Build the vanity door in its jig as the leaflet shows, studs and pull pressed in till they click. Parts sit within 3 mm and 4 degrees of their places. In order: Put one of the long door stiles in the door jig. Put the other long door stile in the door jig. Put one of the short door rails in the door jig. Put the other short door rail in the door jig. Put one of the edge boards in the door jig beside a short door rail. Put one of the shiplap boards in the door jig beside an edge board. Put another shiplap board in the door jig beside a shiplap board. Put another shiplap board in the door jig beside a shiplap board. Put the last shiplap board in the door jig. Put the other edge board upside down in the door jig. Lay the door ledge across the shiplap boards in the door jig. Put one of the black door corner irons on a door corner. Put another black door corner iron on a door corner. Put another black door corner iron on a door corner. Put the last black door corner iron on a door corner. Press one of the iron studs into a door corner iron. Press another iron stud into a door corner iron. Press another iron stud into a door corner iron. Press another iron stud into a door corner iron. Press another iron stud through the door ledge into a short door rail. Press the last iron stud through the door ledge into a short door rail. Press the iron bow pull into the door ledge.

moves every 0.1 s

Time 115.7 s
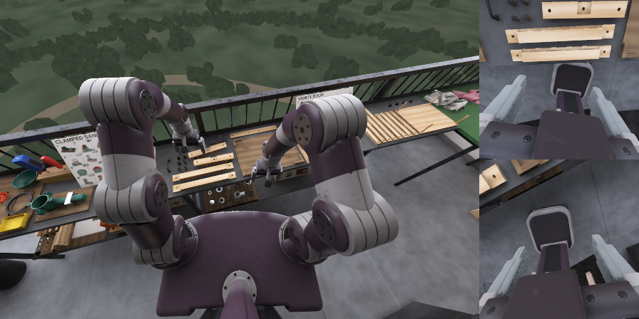C558 R530669330500600499600500503094e538550300 L446652357500600501600500503094e450547307

R500499499 L500499499
B504497504
B514491513
B526483525
B537477536
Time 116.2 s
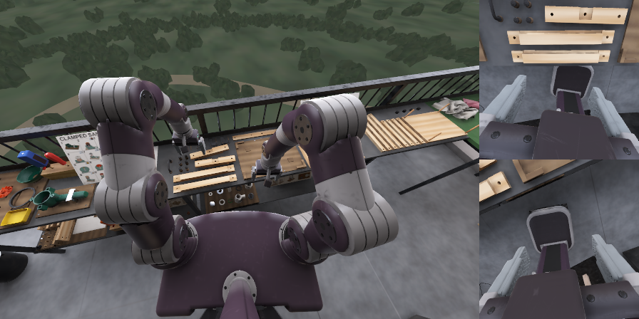C558 R530669331501600500600499503094e539550299 L447652358500600501600500503094e451547308

B545472543
B548470546
B547471546
B541475540
B532480531
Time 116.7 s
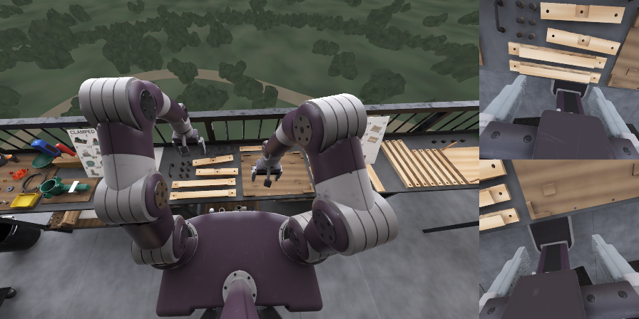C558 R529670329500600499600500503094e536550296 L446653356500600500600500503094e449547304

B520488519
hold
hold
hold
hold
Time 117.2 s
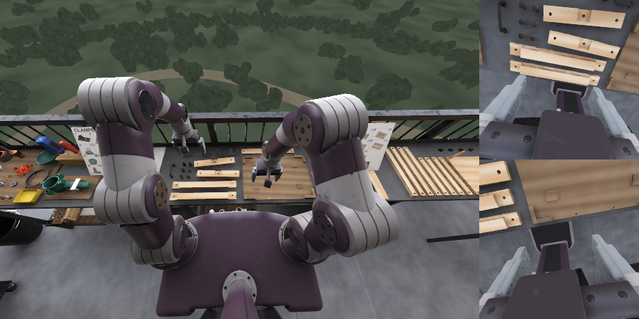C558 R530669330500600499600500503094e539550300 L447652357500600501600500503094e451546308

hold
hold
hold
hold
R492502499500498500460 L494502492500499500500
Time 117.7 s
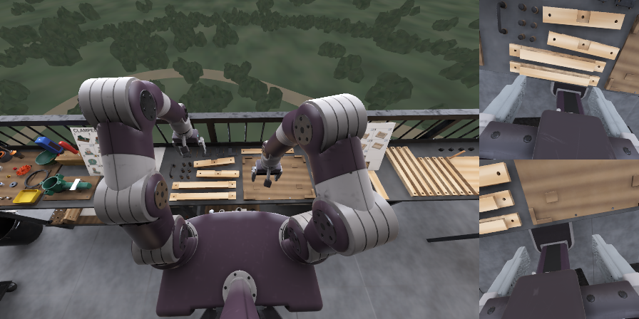C558 R529669330500600499600500503094e538550300 L446653356500600501600500503094e450547307

R483507502500494500460 L488508487500498500500
R470512505500488500460 L479515480500496500500
R458517507500481500488 L470521472500493500500
R447521508501473501500 L462526464500490500500
R440524509501466501500 L457529458500487500500
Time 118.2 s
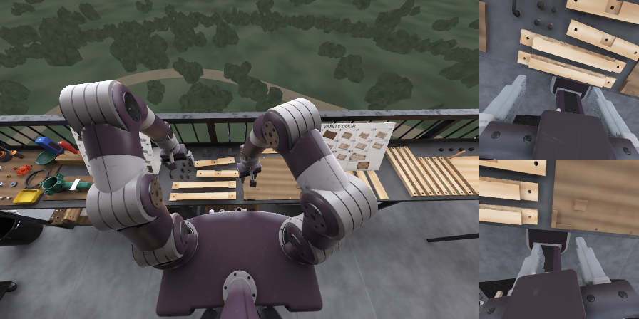C558 R508679334501600499593499538049e525558306 L431664342501600500599499516094e442548305

R438525510501462501500 L456530456500486501500
R439525509500459501500 L457529457500487501500
R440524510500459502500 L462526462500489501500
R439525510501458502500 L468523466499492501500
R439525510501460502500 L478516476499495501500
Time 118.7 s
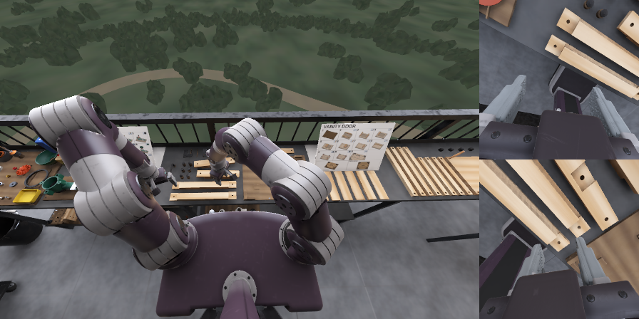C558 R475693340502600500541500591049e505576311 L411679322501600500593499536094e425555304

R439525510501463502500 L486510484500497501500
R446523509501470502500 L493504492
R455519507501478501500
R467513505501486501500
R480508503501492502500
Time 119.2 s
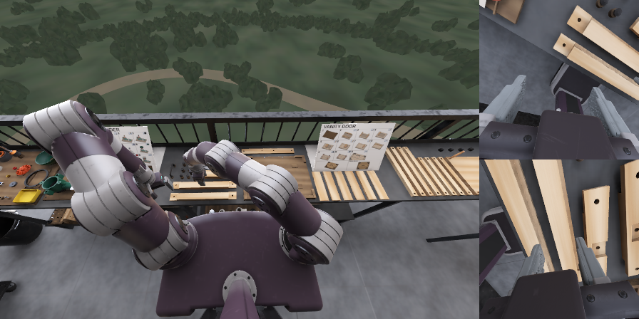C558 R451703344501600500499500600049e491597312 L408681319500600501593500537094e421557303

R491503501501496502500
R498500500
hold
hold
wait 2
L502499499
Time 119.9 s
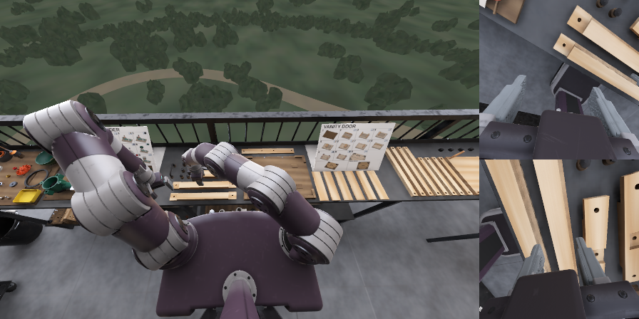C558 R449704345500600501497499600049e490599312 L408681320500600501593500537094e421557303

R502498499 L502498498
hold
hold
hold
R501505499
R501513499
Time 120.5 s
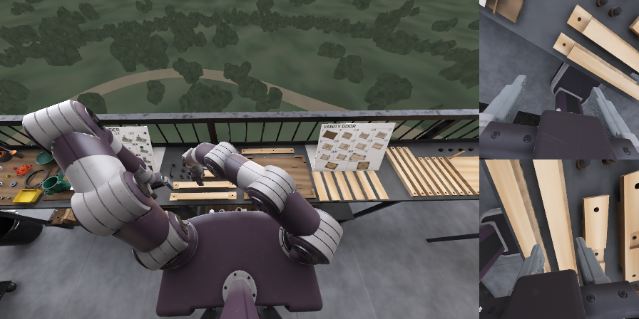C558 R450705345500600501497499600049e490600312 L408680319500600501593500537094e421557303

R501522499499500500500
R501527500
R501526500
R501521499
R501517499
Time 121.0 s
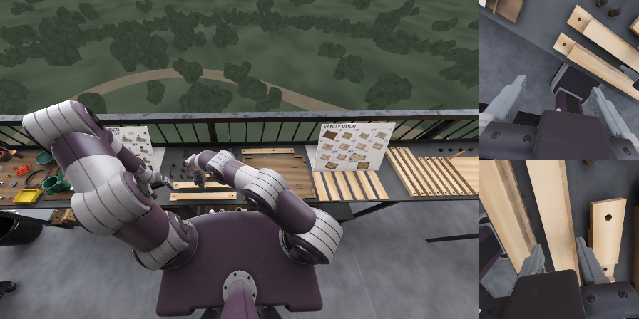C558 R450718345501600499497501600049e489612313 L408680319500600501593500537094e422557302

R501515499
R501512499
R501510499
R501506499
hold
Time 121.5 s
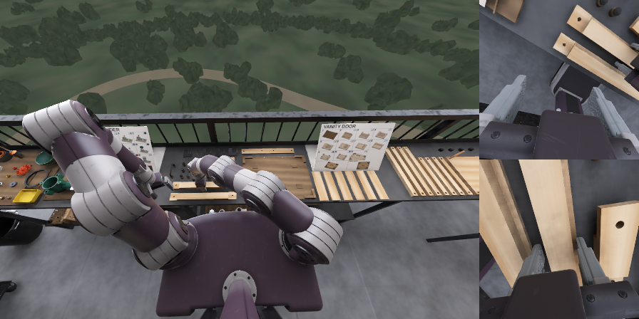C558 R450724344500600499497501600049e489619313 L408680319500600501593500537094e421557302

hold
hold
R501499499500500500460
R501499499500500500460
R501499499500500500460
R501499499500500500490
R501499499500500500490
R501499499500500500490
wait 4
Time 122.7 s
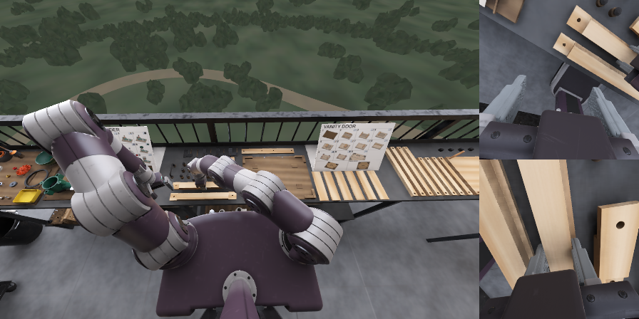C558 R450724344500600499497501600036e489619313 L408680319500600501593500537094e421557303

R501491500
R502482500
R505469501
R512460503500503500500
R531468511500516500500
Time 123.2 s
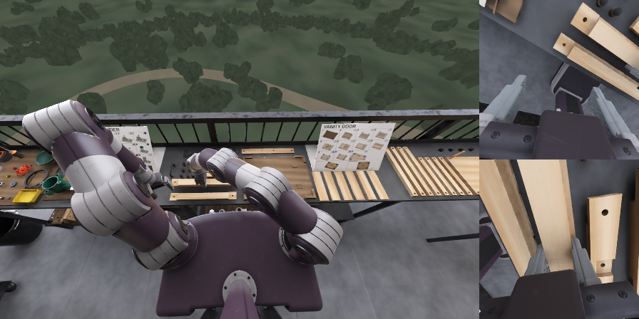C558 R452713345500600500499500600036e490606314 L408681319500600500593500537094e422557302

R548483519500530499500
R554493521499538499500
R553498521499540500500
R550499519500540500500
R546499517500539499500
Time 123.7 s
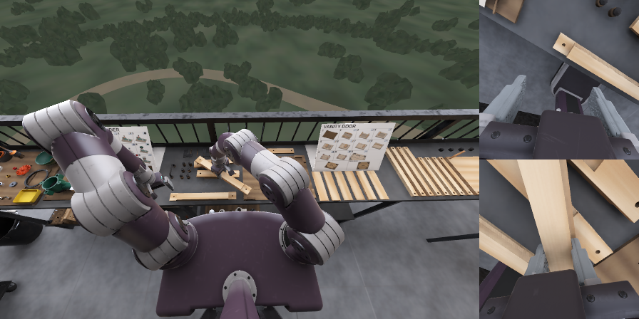C558 R478709356499600499562501579036e504596322 L408680319500600500593500537094e421557302

R543499516500539499500
R542499516500540499500 L501499499
R541499515500540500500
R540499515500540500500
R539499515500539500500
